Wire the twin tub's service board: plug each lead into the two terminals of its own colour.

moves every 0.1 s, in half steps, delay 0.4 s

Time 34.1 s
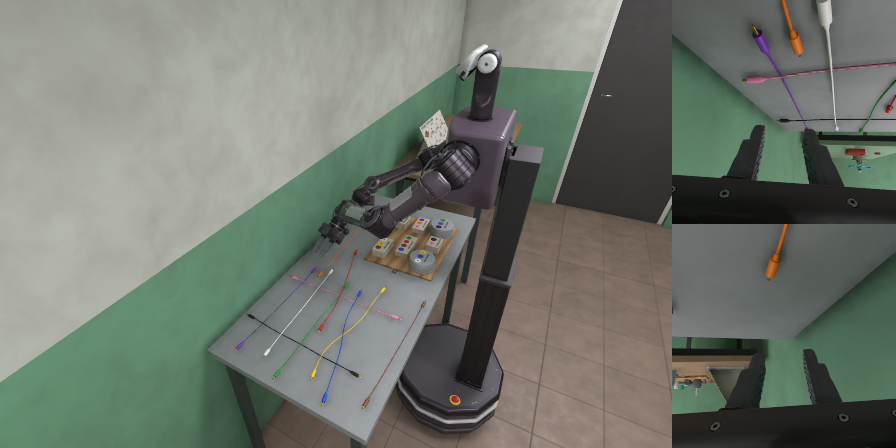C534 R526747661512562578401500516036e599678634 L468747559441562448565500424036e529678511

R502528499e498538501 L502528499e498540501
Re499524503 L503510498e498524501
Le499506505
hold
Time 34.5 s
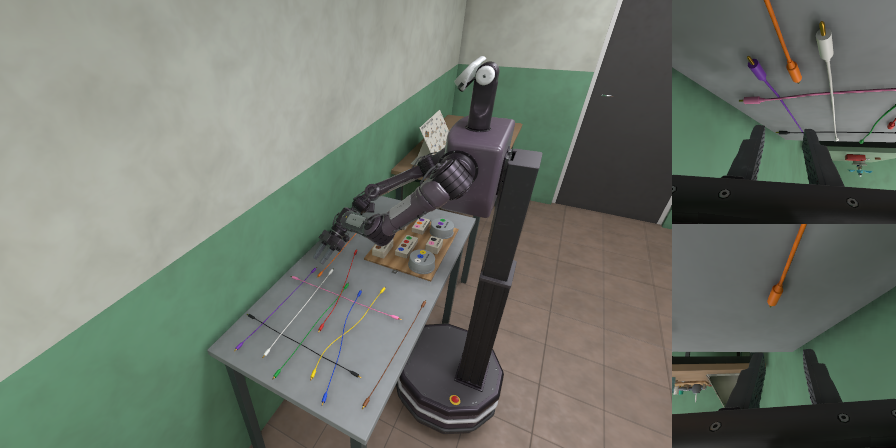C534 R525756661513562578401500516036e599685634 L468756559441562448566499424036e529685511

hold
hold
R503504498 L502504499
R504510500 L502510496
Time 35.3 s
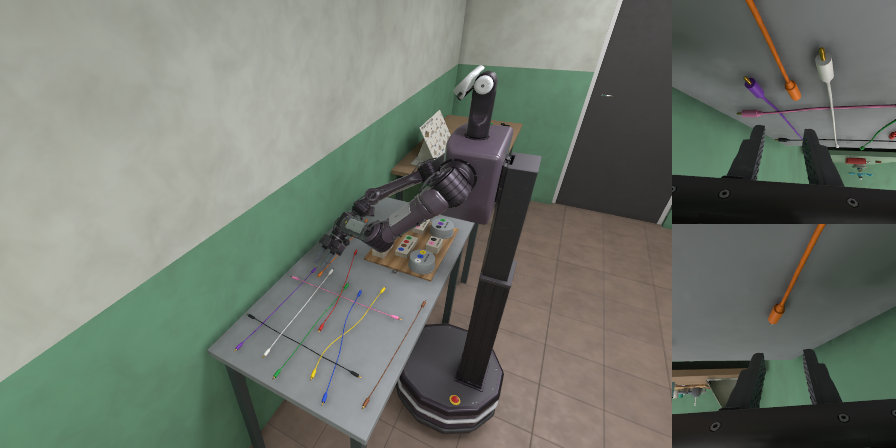C534 R526761661512562578401500516036e599691634 L468761559441562448565500424036e529690511

R503530498 L502528499
R502518499498500501477 L503520498500502500477
R502508499
L503502498
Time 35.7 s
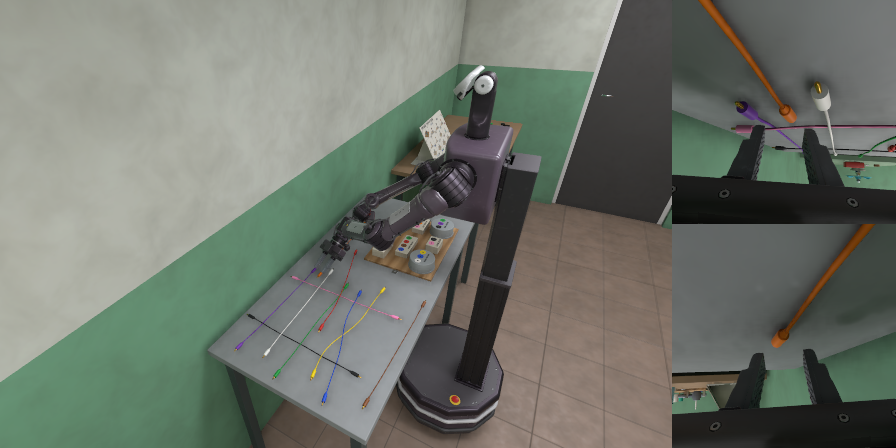C534 R526768661513561578401500516036e597691632 L468768558441561448566500425036e530690513

hold
hold
hold
R503500501500500500493 L502498499500500500487
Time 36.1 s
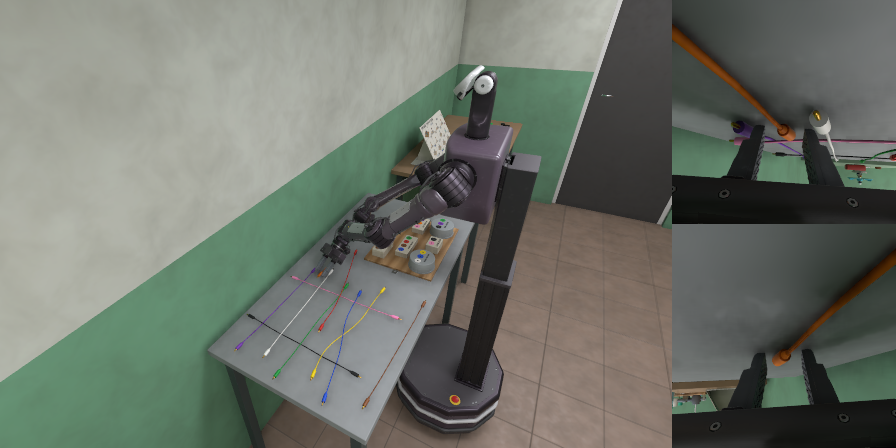C534 R526772661513562578401500516026e595691630 L469772558440561448566500424036e531690516

R503500501500500500493
R503500501500500500494 L502496499
R503494501500500500495 L502492499
R504490500501500502495 L503488498501498502500
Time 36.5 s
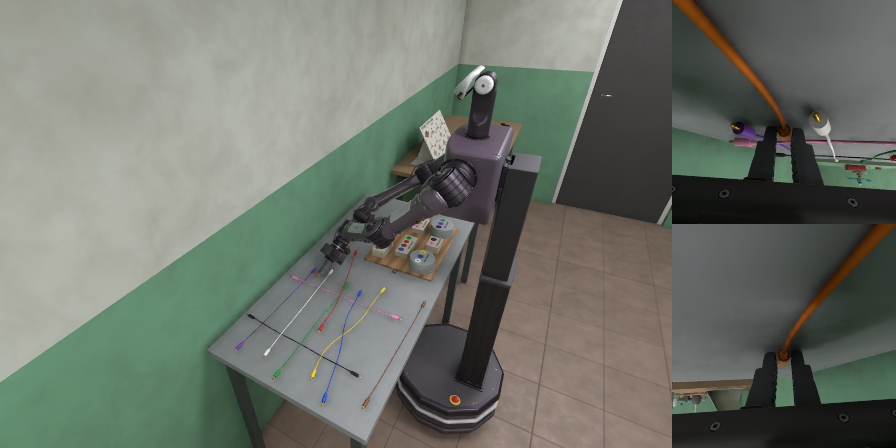C534 R526772661513562577401500516011e595691630 L469772558440561448566500424012e531690517

R503484498499504505500 L503484498505496501500
R503482498496508509500 L502482496510492501500
R503484498492512514500 L502484496517488501500
R505488497489516521500 L505488497523484503500
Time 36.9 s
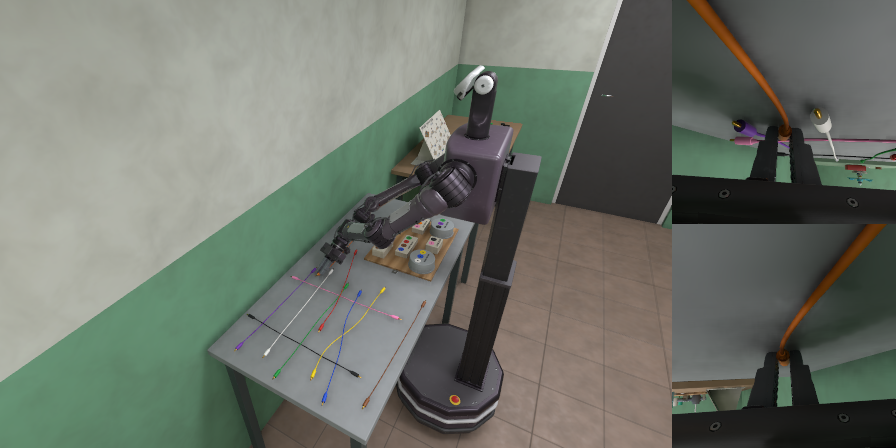C534 R526772661512562578401500516011e595691630 L468771558440562448566500425011e531690516

R503486493487522529500 L508486498531478505500
R504482491484528535500 L510482501540472504500
R503476486481532542500 L513476502547468505500
R503470482477536547500 L515472502551464507500
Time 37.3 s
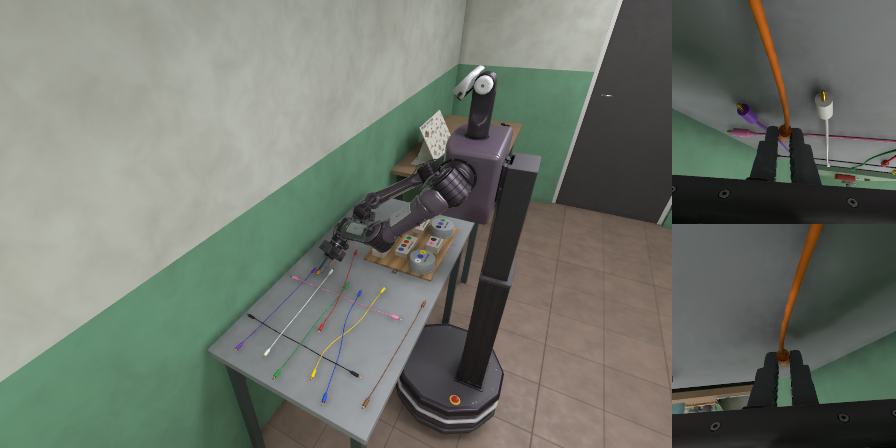C534 R526769661512566574403492523011e599692632 L469768558443566451571509430011e530691512

R504466479476538549500 L518466503552462506500
R503462477477538551500 L519462505555462507500
R502460476477538551500 L518460508555462507500
R501458474476540549500 L520460509555462507500
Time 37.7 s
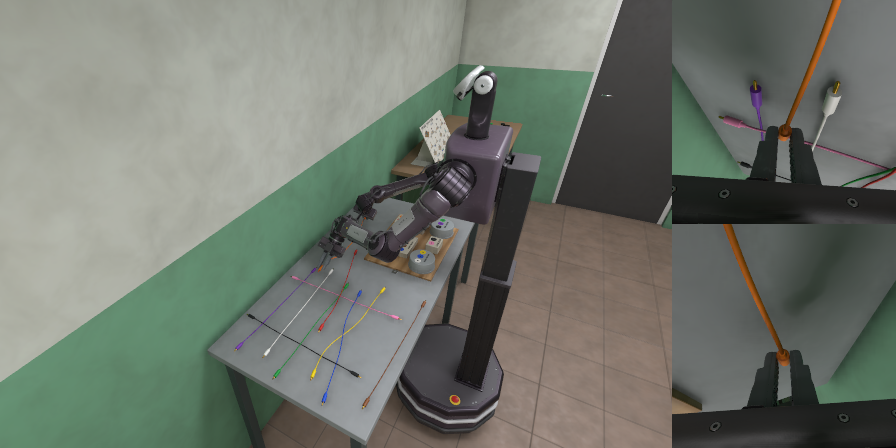C534 R527764658506579562416471546011e608695635 L471764559451578462584530454011e532695502

R500458472476540549500 L522460510555460507500
R500458472477540551500 L521458508555460507500
R500458472477540551500 L521458511557462506500
R499458475477538551500 L521458511557462506500
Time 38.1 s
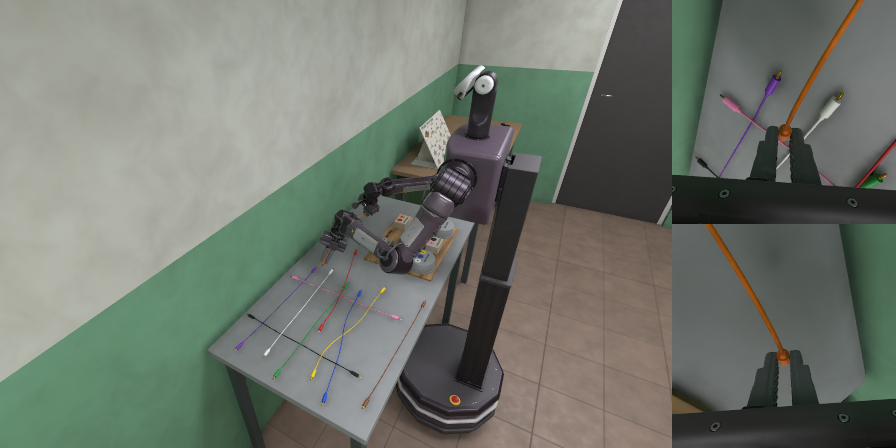C534 R527756653490588546449455574011e622702632 L475756560456588484589545496011e541701491

R498460473477538551500 L521458511555460507500
R498460473476538549500 L520460514553462508500
R496460474478536546500 L519462512551464507500e551506484
R497462476481532542500 L518462510545468506500e547504488
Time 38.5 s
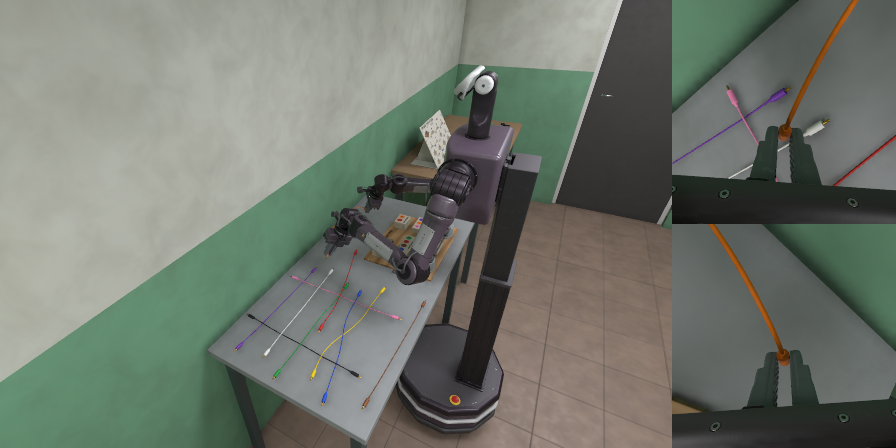C534 R526746647465587535498462592011e636708622 L480746563452587511580538547011e558708483

R498466480484526535500 L515466510538474505500e532502488
R499472482487520529500 L512472509531478505500
R498480485490516522500 L509480507524484502500
R498486489493512516500 L508486505517488501500
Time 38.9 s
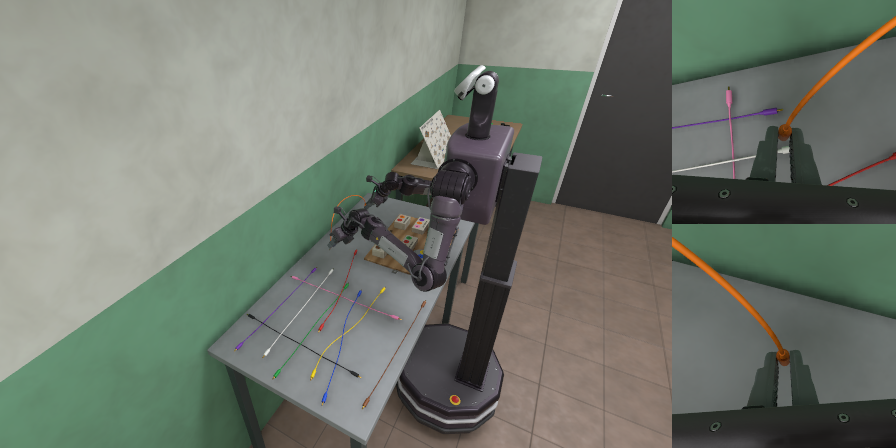C534 R526738642447578534530480593011e643709616 L483738565444578527563519575011e567709479

R500490496496508509500 L505490501510494501500
R502494496 L504496500504498502500
hold
L502498499500500500500
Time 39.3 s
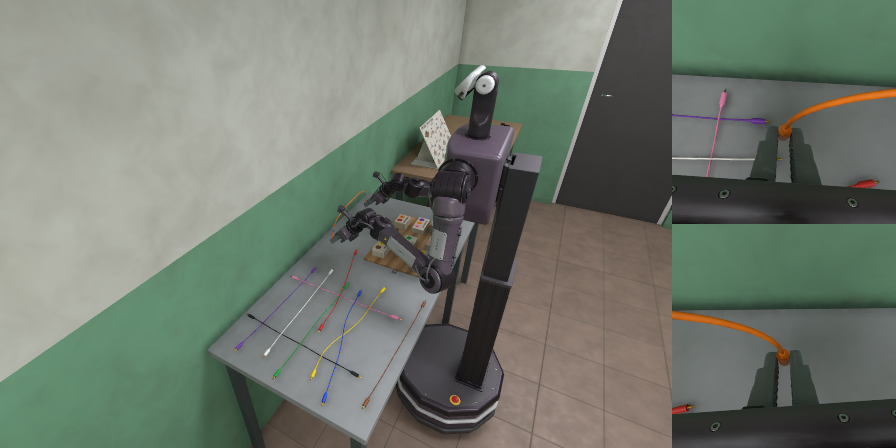C534 R525733639437569535547497588011e648709612 L485733567438570534550502586011e573709477

hold
hold
hold
R502488499e497490499 L502490499e499490503
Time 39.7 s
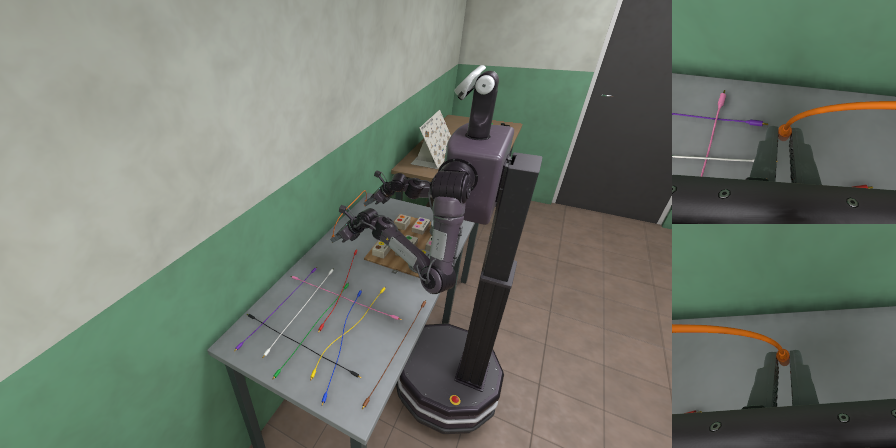C534 R525732638436568536549499587011e649709612 L485732567436568535548500588011e574709476

R502472499e497474499 L502472499e499474503
R502458499e498462501 L502456499e498462504
R502450499e497458502 L502450499e497460502
R502450499e496460500 L502450499e497460502
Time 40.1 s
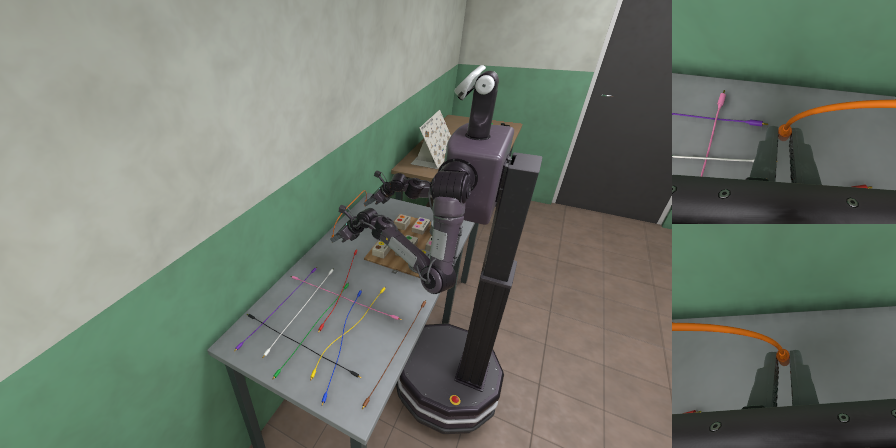C534 R525731638436568536549499587011e648708612 L485731567436569535548500588011e574708476

R502454499e497460499 L502454499e498460504
R502464499e499460498 L503464501e501460502
R502480499e500468496 L503480501e504468502
Re500488496 L503496498
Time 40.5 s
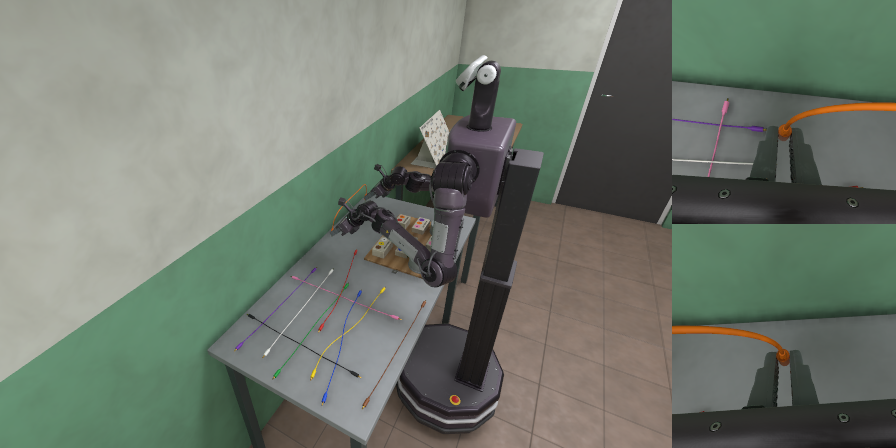C534 R525721638436568536548499587011e648700613 L485721567436569535548500587011e573700476

hold
hold
hold
hold
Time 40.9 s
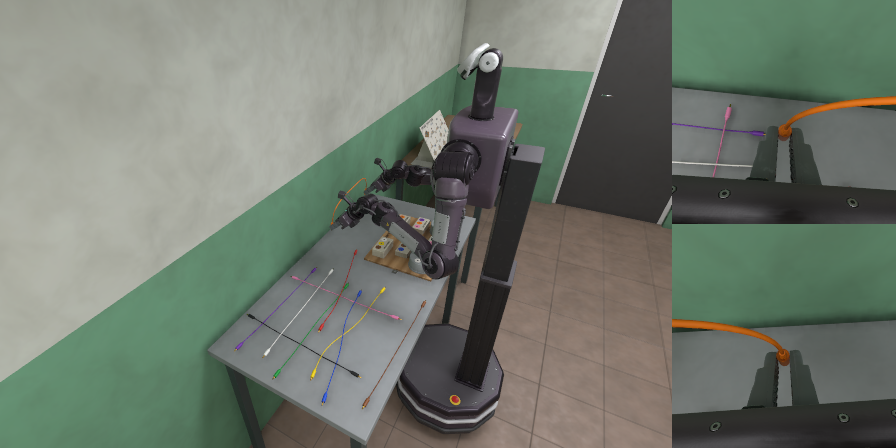C534 R525716638436568536549499587011e648693612 L485716567436569535548500587011e574693476

hold
hold
B497496498
B491487494
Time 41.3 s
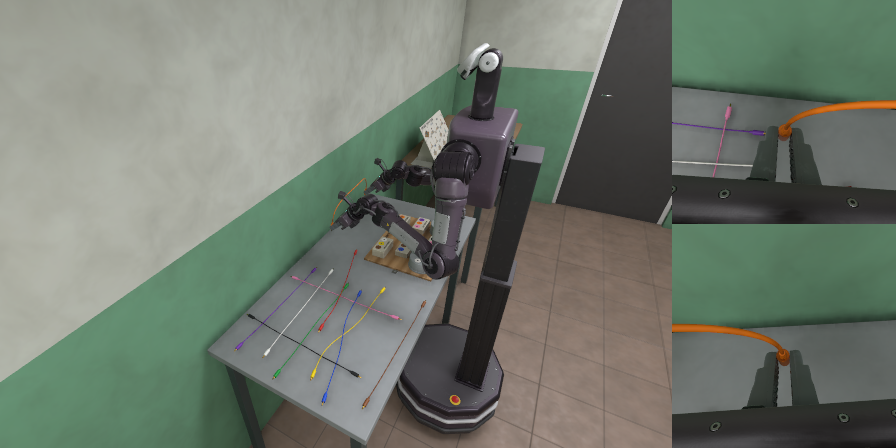C534 R525716638436568536549499587011e649693612 L485716567436569535548500587011e574693476

B483476488
B476466483
L514492508 B470458480
B466453477
B464451476
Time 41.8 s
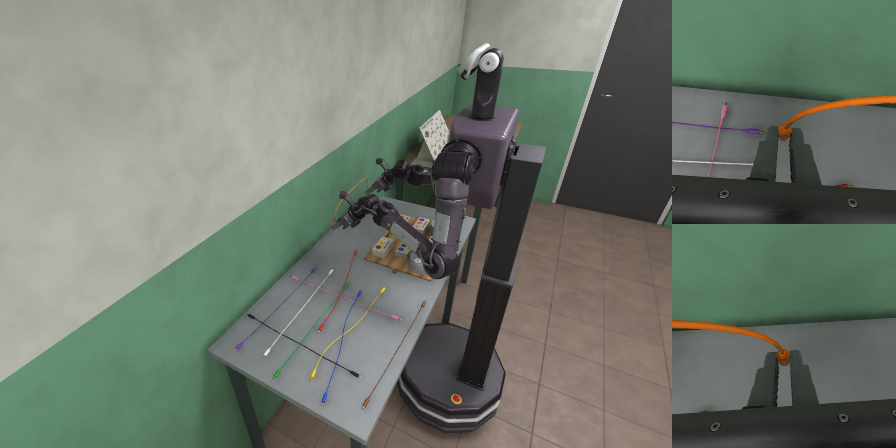C534 R529716640437568537550499587011e652693613 L488717569437569536549499587011e576693478

B465451476
B468454478
B472461480
B477469484
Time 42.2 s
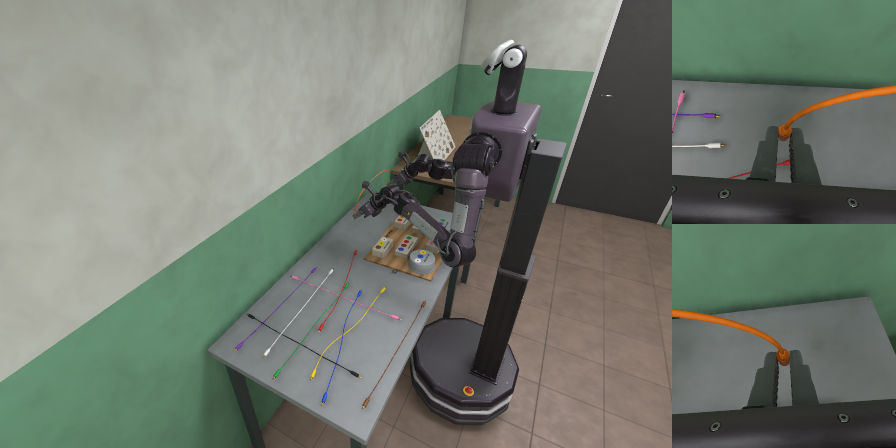C534 R559716657439568541555500583011e676693620 L514716589439568540555500583011e592693489

R496498495500500500500 B484478489
B492489494
hold
hold
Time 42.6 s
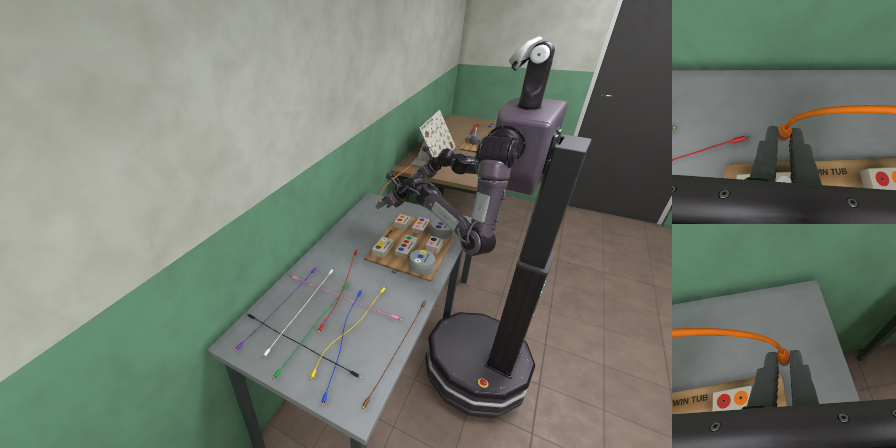C534 R589716671442568544560500580011e704693627 L539716606442569544560500580011e611693503

hold
hold
hold
hold
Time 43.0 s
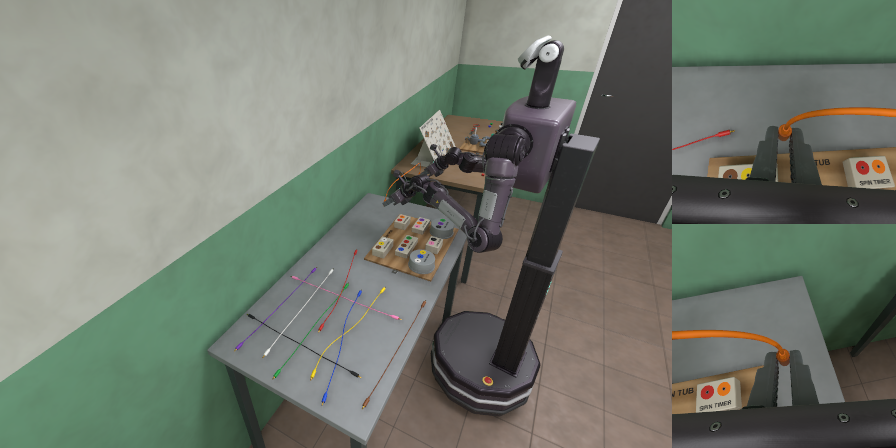C534 R594716673443568545562500579011e712694628 L544716609443569545561500579011e617693506

hold
hold
hold
hold
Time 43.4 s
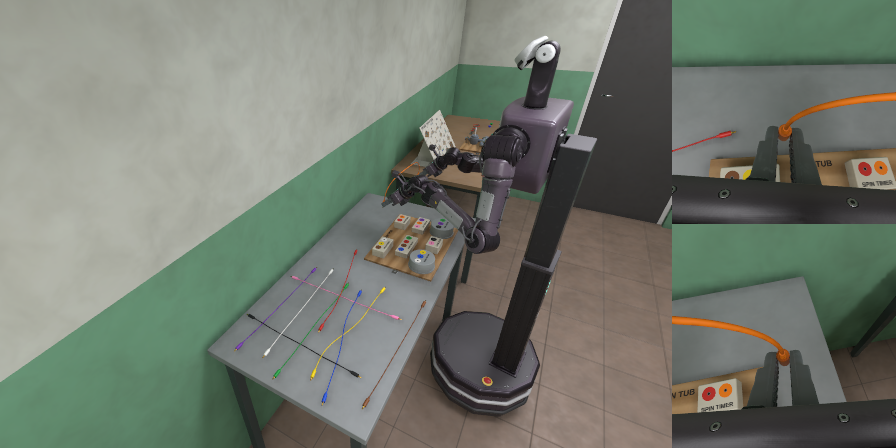C534 R595716673443568545562500579011e712693628 L544716609443569545562500579011e617693506

hold
hold
hold
hold
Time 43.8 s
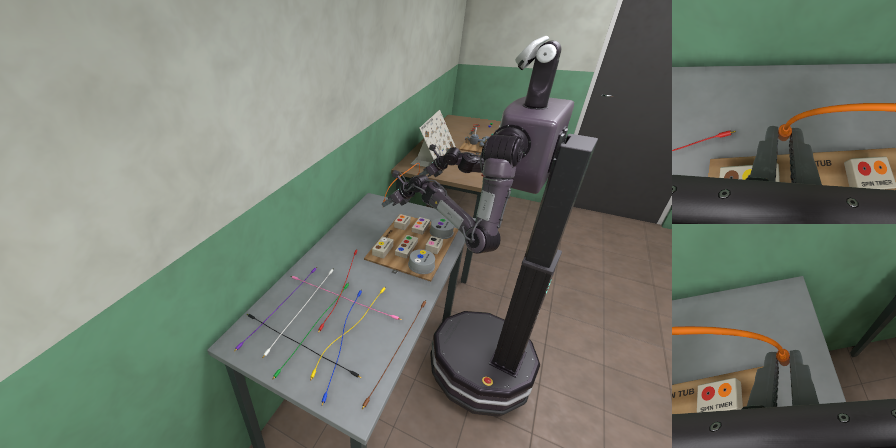C534 R594716673443568545562500579011e712694628 L544716609443569545562500579011e617693506

R487506472499498498500 L513498497496496495500
R471516443496494495500 L525496495493492488500
R447534421495492491500 L533494496487488482500
R430556410493488488500 L540494495484486477500
